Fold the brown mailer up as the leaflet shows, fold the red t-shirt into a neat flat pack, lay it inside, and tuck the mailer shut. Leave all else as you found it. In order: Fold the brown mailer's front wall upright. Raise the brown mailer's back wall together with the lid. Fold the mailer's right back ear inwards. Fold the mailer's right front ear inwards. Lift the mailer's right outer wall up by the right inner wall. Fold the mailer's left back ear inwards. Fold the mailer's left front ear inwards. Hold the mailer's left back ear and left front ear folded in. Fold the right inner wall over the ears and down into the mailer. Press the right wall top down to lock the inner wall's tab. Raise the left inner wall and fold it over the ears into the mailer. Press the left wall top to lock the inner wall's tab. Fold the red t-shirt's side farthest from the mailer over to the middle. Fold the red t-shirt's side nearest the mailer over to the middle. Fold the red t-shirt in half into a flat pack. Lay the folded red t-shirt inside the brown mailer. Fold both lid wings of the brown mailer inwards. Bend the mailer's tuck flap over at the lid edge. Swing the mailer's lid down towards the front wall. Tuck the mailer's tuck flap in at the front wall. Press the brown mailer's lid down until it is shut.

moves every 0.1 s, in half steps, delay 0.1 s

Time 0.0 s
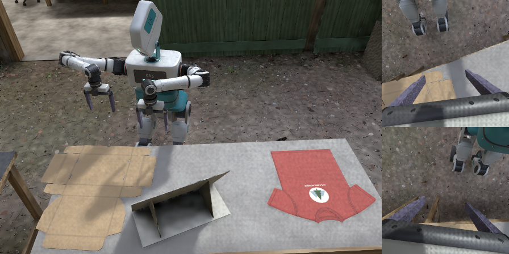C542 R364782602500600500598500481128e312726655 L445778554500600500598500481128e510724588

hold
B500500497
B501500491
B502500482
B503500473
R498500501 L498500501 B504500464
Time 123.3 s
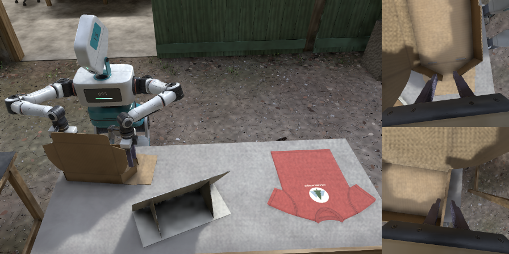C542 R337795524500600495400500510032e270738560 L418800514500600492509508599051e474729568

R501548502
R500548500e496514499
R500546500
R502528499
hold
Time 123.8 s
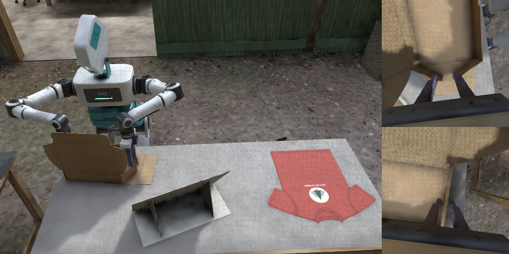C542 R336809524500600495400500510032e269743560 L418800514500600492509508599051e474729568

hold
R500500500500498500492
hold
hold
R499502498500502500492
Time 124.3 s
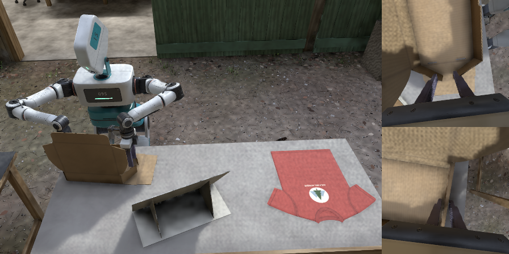C542 R337809524500600495400500509024e269743560 L418800514500600492509508599051e474729568

hold
R500500500500500500493
R500500500
R500500500500500500496
hold
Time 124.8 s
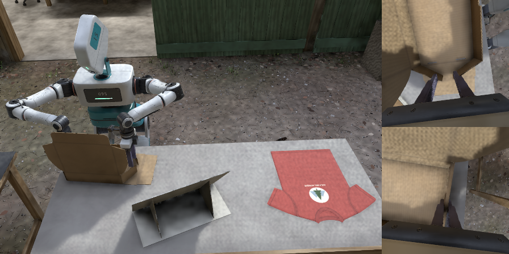C542 R337809524499600495400500510009e269743559 L418800514500600492509508599051e474729568

hold
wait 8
L502488499
L508470499501500502504
L535474499503500501500
L559496499504500499500e528502520
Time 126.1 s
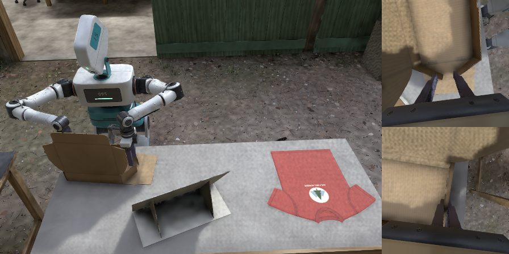C542 R336809524499600495400500510009e269743559 L419796514499600493510507599052e476728570

L544522498e521508512
L516538499502500499500e508514499
L504546501e500516494
L500542500502500499500
L490528501
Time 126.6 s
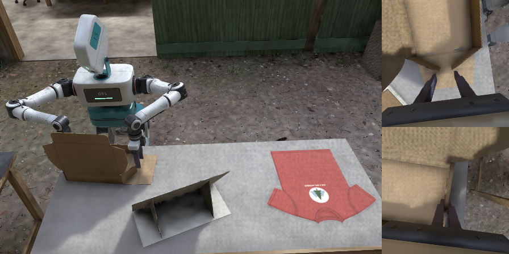C542 R337809524499600495400500510009e269744559 L427804513500600496509504599055e479732570

L478514503
L473508503
L473508503
L471506501
L467502503
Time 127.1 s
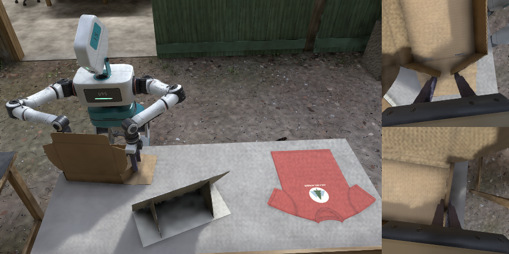C542 R337809524499600495400500510009e269743559 L421808514500600496509504599055e475732567

L465498503
L466498505
L466500505
L467500503
L467500503
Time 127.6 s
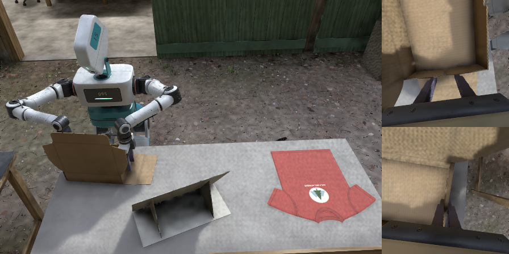C542 R337809524499600495400500510009e269743559 L413807515500600496509504599055e471732564

L467500503
L470500504
L473500503
L477500501
L478500503500500500516
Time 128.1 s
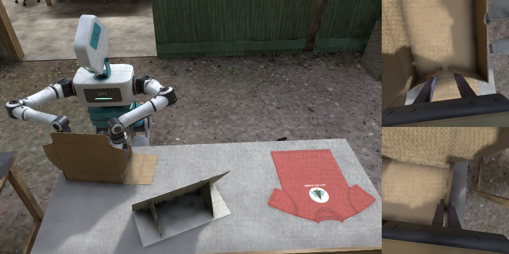C542 R337809524499600495400500510009e269743559 L404807515500600496509504599055e464731561

L480500503
L482500502500500500533
L480500503e486492496
L480500503501500502540
L481500500500500500540
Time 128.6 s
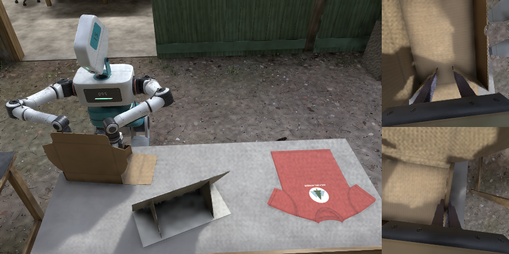C542 R337809524499600495400500510009e269743559 L398807516500600496509504599055e460730559

L480502503500500500540
L484500501500500500540
L490500501500500500540
L496500501500500500540
L500500500501500502533
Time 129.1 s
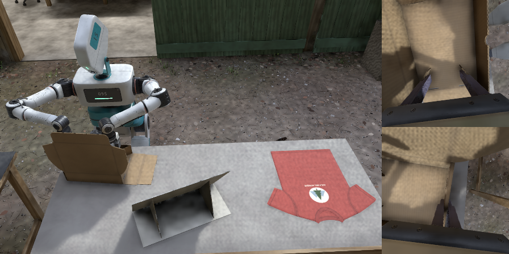C542 R337809524499600495400500510009e269743559 L394807516500600496509504599095e457730558

hold
hold
L500500500
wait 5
L501500502
hold
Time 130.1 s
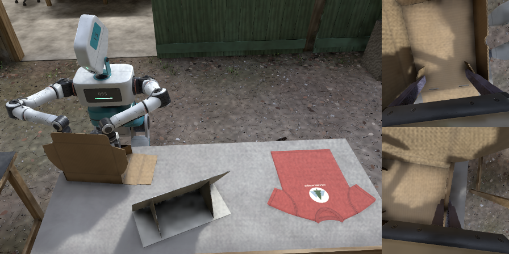C542 R337809524499600495400500510009e269743559 L394807516499600497509503600128e458730558

hold
hold
L510500499500500500492
L521500499
L525500498
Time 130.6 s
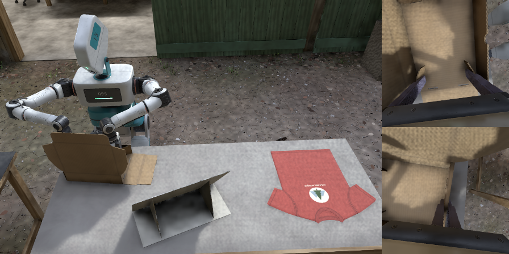C542 R337809524499600495400500510009e269743559 L396807516499600497509503600126e458730558

L525500498499500498492
L525500498
L525500498500500500492
L524500496
L524500496500500500492
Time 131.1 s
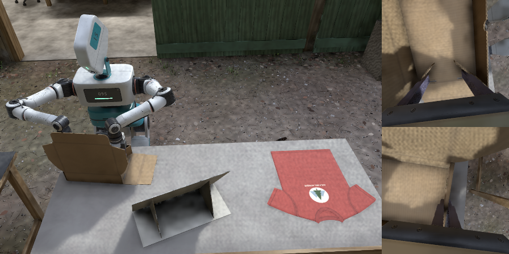C542 R337809524499600495400500510009e269743559 L403807516500600497510503599104e464731561

L525500498
L525500498500500500492
L528496497
L531494498500500500492
L531494498
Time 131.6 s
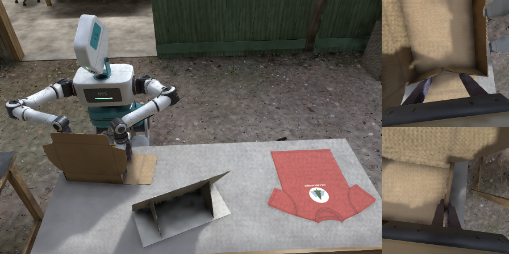C542 R337809524499600495400500510009e269743559 L411807515499600497509504599079e470732564

L531494498500498500492
L534492499506490504500e522498516
L537490502512482511492
L539488504513476515500
L539488504513476515492
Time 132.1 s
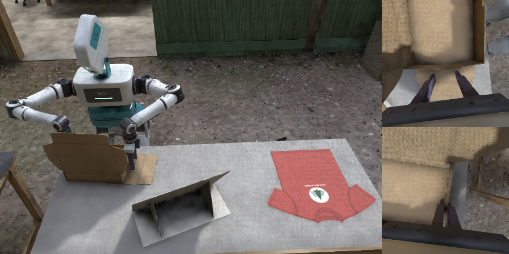C542 R337809524499600495400500510009e269743559 L419805515494600502500498600063e475732567

L537486502513476515500
L535488503515476514492
L530492502515476514500
L525496500515476512492
L523498501513476513500
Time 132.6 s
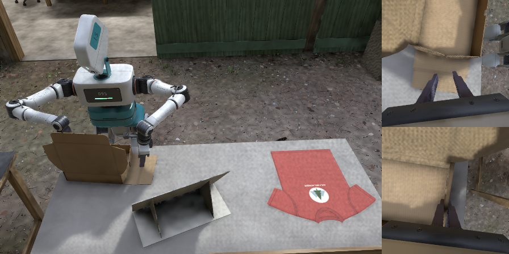C542 R337809524499600495400500510009e269743559 L429802516477596513476482595039e483736572

L523500501513476515492
L523500499515476514500
L522498497515476514492
L521496499513476515500
L523496499513476515492
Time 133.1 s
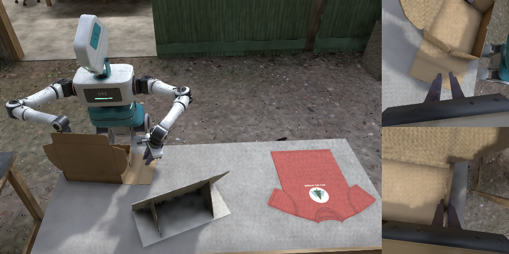C542 R337809524499600495400500510009e269743559 L436801516460590518458465584023e487741575

L522498497513476515500
L522500497513476515494
L521500499513476515500
L518502498515476514500
L516504499515478514500
